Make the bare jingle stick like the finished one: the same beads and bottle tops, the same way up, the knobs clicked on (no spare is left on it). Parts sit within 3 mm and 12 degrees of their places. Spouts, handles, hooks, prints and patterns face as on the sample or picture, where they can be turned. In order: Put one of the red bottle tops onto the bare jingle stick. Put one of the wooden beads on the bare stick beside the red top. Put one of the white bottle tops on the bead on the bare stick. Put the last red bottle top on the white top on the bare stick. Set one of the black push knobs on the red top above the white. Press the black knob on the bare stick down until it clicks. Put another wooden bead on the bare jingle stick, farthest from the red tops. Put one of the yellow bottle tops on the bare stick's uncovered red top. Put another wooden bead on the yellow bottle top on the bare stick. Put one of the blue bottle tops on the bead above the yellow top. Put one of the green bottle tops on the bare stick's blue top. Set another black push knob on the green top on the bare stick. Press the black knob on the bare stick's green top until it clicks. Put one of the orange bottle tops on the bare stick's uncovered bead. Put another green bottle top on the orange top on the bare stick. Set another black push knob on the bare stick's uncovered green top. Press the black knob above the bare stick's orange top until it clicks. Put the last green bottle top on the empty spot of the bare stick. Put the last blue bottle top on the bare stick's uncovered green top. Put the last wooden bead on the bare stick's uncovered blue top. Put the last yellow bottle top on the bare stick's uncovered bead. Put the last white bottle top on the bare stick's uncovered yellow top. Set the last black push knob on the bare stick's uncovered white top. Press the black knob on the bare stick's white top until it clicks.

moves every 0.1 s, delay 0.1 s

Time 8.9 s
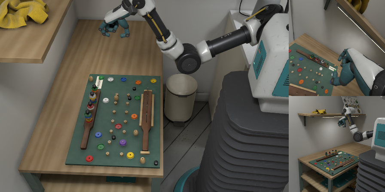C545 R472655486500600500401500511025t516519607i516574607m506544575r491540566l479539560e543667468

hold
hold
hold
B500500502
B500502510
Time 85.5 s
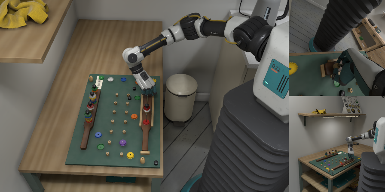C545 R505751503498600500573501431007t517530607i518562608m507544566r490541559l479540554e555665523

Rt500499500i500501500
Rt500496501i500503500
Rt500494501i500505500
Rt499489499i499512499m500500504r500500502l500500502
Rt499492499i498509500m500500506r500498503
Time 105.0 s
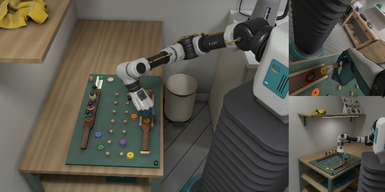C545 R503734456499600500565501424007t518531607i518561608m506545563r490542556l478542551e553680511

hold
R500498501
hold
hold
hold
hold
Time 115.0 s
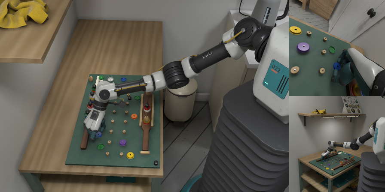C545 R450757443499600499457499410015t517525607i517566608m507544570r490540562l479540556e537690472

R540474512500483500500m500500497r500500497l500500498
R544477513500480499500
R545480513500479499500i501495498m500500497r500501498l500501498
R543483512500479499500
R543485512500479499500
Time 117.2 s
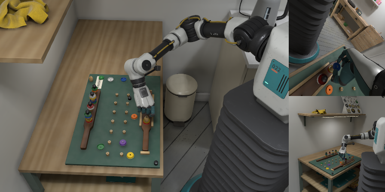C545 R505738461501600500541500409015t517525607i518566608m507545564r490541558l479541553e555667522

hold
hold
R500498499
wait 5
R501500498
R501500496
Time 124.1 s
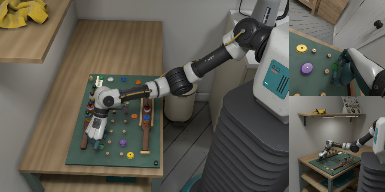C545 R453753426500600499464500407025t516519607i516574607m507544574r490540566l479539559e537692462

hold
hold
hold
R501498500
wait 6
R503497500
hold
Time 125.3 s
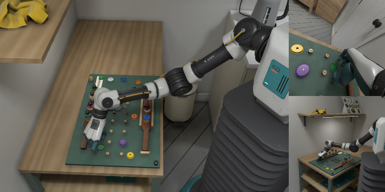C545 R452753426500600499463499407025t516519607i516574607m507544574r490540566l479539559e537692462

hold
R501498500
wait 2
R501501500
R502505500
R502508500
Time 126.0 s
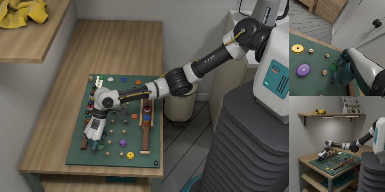C545 R452754427499600500463499407025t516519607i516574607m507544574r490540566l479539559e537692462

R502509500
R501507500
R502505499
hold
R502500499
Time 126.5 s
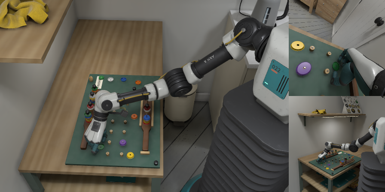C545 R453758427500600499463499407025t516519607i516574607m507544574r490540566l479539559e536692460

hold
hold
hold
Rt501504500i501495500
hold
Rt500504500i500495500
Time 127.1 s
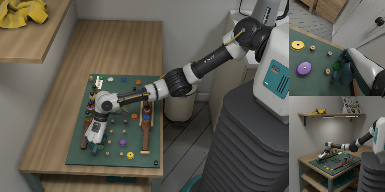C545 R453758426500600499463499407020t517522607i517571607m507544574r490540566l479539559e536692460

Ri500495501
Rt500503500i500495501
Ri501495500
Rt500499499i500499499
Rt500501499i501497498m500500499r500500499l500500499
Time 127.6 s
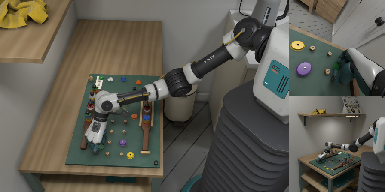C545 R453758426499600499463499407015t517524607i517565608m507544574r490540566l479539559e536692460

Rt500503499i500496498m500500497r500500497l500500497
R501494500l501500497
R503490501500499500500t500503499i501495498m500500497r500500497
R509482505500496500500m500500497r500500497l501501498
R517476510500492500500m500500497l500500498
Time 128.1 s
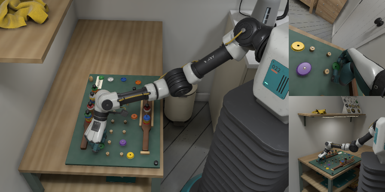C545 R453755427500600499465499406014t517525607i518566608m507544570r490540562l479539556e537693462

R527472518500487500500m500500497r500500497l500500498
R537473523500484500500m500500497l500501498
R542476526500482499500
R544480527500480499500m500500497r500501498l500501499
R543483526500480499500
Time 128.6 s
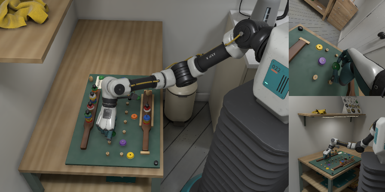C545 R469744437499600500490500401014t517525607i518566608m507544565r490540559l478540553e546695483

R543485526500480499500
R543486526500480499500m500501500r500501499l500501499
R543487527500480499500
R544487528500481499500
R543488528500482499500
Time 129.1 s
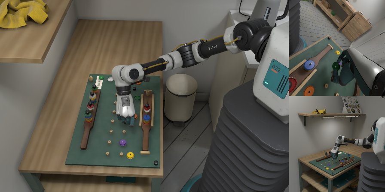C545 R489738450500600500522500402015t517525607i518566608m507545564r490542557l478542552e553685506

R539489525500484500500
R533492521500487500500
R524496515500492499500
R516500509500495499500
R508502503
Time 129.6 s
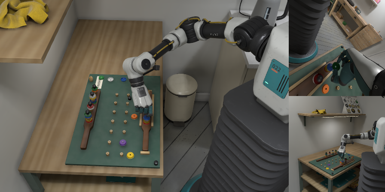C545 R503736459500600501539500408015t517525607i518566608m507545564r490542557l478542552e554666522

R503502501
R500501500
hold
hold
hold
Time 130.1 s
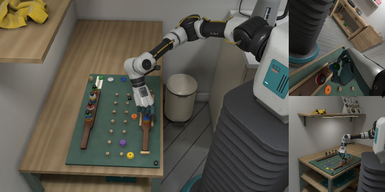C545 R504737460500600500540500408015t517525607i518566608m507545564r490542557l478542552e555666522

hold
hold
R499499498
hold
R500499498
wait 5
R500499499
R500499498
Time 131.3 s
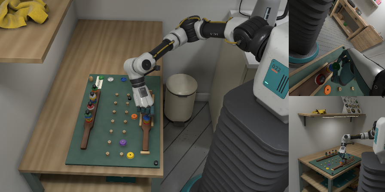C545 R504737460500600500540500408015t517525607i518566608m507545564r490542557l478542552e555667522

hold
hold
Rt499503498i501495499r500501500
hold
hold
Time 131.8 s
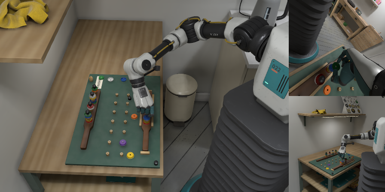C545 R504737459500600500540500408015t517526607i518566609m507545564r490542557l478542552e555668522

hold
hold
hold
R500501497
R500502496
R500503496
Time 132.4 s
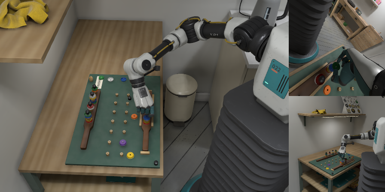C545 R504737459500600500540500408014t517526607i518566609m507545564r490542557l478542552e555670521

R500502497
R499501498
R499501498
R500501498
R501501499
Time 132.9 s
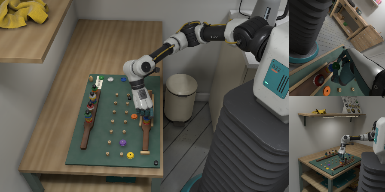C545 R503739458500600500540500408014t517526607i518566609m507545564r490542557l478542552e556673519

R501502499
R501504499
R501508499
R501510499
R500508499
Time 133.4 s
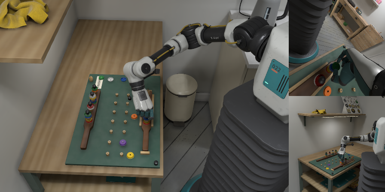C545 R503742458500600500540500408014t517526607i518566609m507545564r490542557l478542552e557676518

R500504499
hold
hold
hold
hold
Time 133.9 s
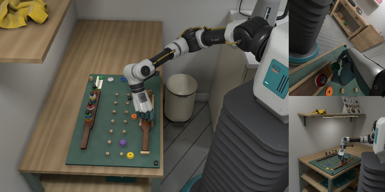C545 R503744458500600500540500408014t517526607i518566609m507545564r490542557l478542552e557678517

hold
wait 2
Rt499501499i500496498
Rt500501500i500499500
Rt500499500i500501500
Rt500496501i500504500
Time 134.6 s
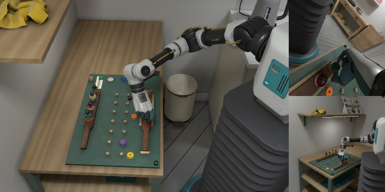C545 R503744458500600500540500408015t517526607i518566609m507545564r490542557l478542552e557678517

Rt499494500i499507499
Ri499507499m500499505r500499502l501498503
Rm500500506r500497504l500499503
Rm500500506r500498506l501498504
Rm500499505l500499505
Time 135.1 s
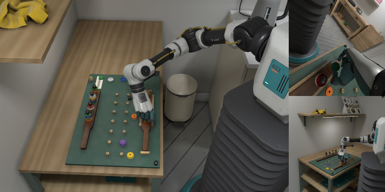C545 R503744458500600500540500408024t516520607i517574608m507544569r490540560l478540554e557678517

Rr500501503
R500497499i500499500m500500502r500500502l500500502
R500492498r500500502l501500501
R499489495m500500501
R494491486500501500500
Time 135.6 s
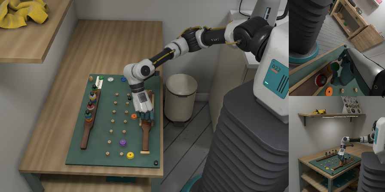C545 R503742458500600500540500408024t516520607i517574608m507544574r490540565l479539559e557676517

R489497475500502500500
R485503461500504500500
R485507451500505500500
R490510444500505500500
R497511443500505500500
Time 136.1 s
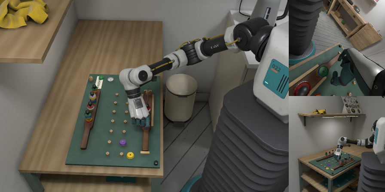C545 R497743442501600500535500406024t516520607i517574608m507543574r490540566l479539559e556695496

R506512444500506501500
R514513446500506501500
R523513449500506501500
R528511454500506501500
R530509462500505500500
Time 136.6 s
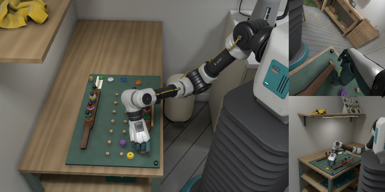C545 R502749417500600500527500404024t516520607i517574608m507543574r490540566l479539559e565709471

R528507470500504500500
R521505480
R514502487
R507501494
hold
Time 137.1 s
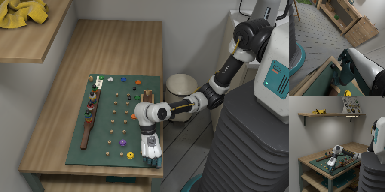C545 R513753406500600500522500402024t516520607i517574608m507543574r490540566l479539559e575713462

hold
hold
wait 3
R501503500t501505500i500495500
R501507500
R501511500i501495500
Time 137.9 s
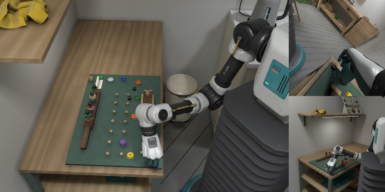C545 R513754406500600500522500403018t517523607i517570608m507543574r490540566l479539559e575713462

R501511500t500502500
R501509500t500502500
R501506500t500499499i500497499
R500503499t501501500i500500499
R500502499i500501500
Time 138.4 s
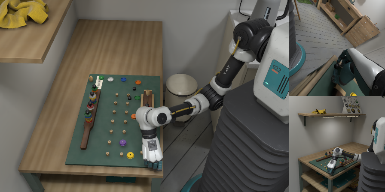C545 R513758406500600500522500402014t517525606i517566607m507543574r490540566l479539559e576714462

Rt500501500
hold
hold
Rt500505500i500495500
hold
Ri500495500
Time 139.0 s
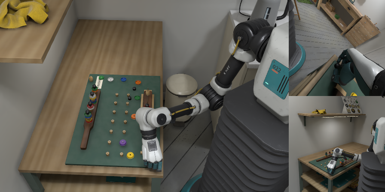C545 R513759406500600500522500402009t517530607i518564608m507543574r490540566l479539559e576714461

Ri500495500
Rt500501500i500495500
Rt500498499i500499499
Rt501502498i501497498m500500498r500500499l500500499
Rt501506497i501495497m500500497r500500497l500500497
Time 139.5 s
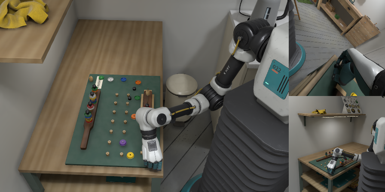C545 R513759406500600500522500402007t517530606i518561607m507543574r490540565l479539559e576714461

R501498499i501494497m500500497
R501495500t500507498i501492497m500500497r500500497l501500497
R501490501m500500497r500500497
R499484509m500500497l501501498
R496479519500499500500m500500497r500500497l500500498
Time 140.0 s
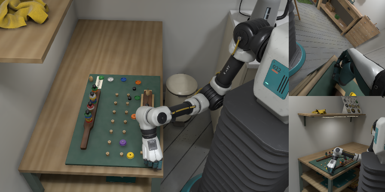C545 R513756407500600500522500402004t518532606i518560608m507543569r491540561l479539555e575713463

R494476533501498500500
R492476542m500500497r499501497l500500498
R491477548500498500500
R491479551500497500500
R491481552500497500500m500501498r500501499l500501499
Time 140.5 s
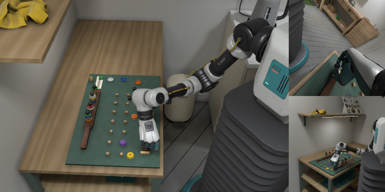C545 R509746427500600500526500403004t518532606i518560608m507544565r490541557l479540552e567704489

R491482551500497500500
R491483550500497500500
R491483548500497500500m500501499r500501499l500501499
R492485543
R493487535500499500500
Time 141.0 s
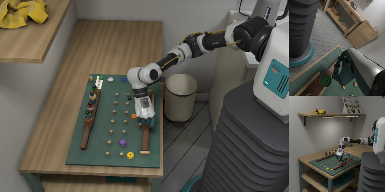C545 R504738450499600500530500405005t518532606i518560608m507545563r490542556l478541551e558677518

R495491525500499500500
R497494516
R499497507
R500498502
hold
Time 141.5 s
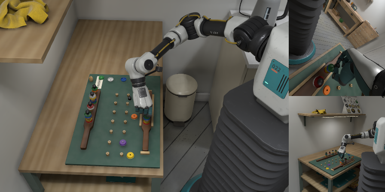C545 R503736458499600500531500405005t518532606i518560608m507545563r490542556l478541551e554664523

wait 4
R502501501
R503504503
R503506503
R501506501
R500505498
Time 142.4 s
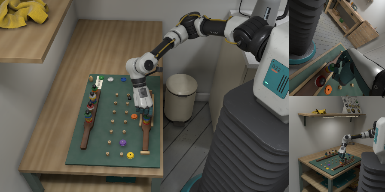C545 R504738459500600500531500405005t518532606i518560608m507545563r490542556l478541551e555665523

R499504496i502491495r500501500
R499504497
R500504499
hold
hold
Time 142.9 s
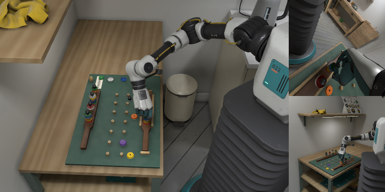C545 R503741458500600500531500405005t518532606i518560608m507545563r490543556l478541551e557670522

hold
Rt501504498i501493496
Rt500502499i500498499
Rt500499500i500501500
Rt500496500i500503500
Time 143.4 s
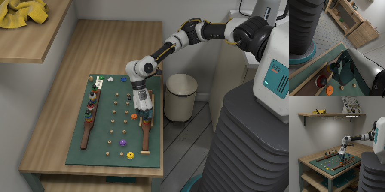C545 R503741458500600500531500405006t518532606i518561608m507545563r490543556l478541551e557670522

Rt500495501i500503500
Rt500497500
Rt499500500i500502500m500499504r500499502l500499502
R500498499t500501500m500499506r500499504l501498505
R500496499t500501500m500500506l501498504
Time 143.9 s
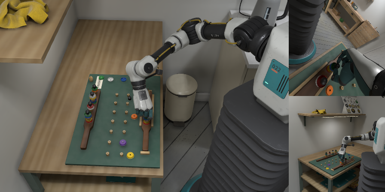C545 R503741458500600500531500405011t517528607i518565608m507544566r490542558l478540553e557670522

R500492499m500500506r500498506l501499506
R501488499m500499505
R501488499m499499504r500499504
R502490499
Rm500500501r500500502l500500501
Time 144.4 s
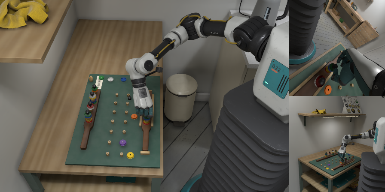C545 R503737458499600500531500405010t517529607i518565608m506543574r490540565l479539559e555663524

hold
hold
Rt500505500i500494500
R500499499
R500500499i500494500
R500501499t500502500i501494500
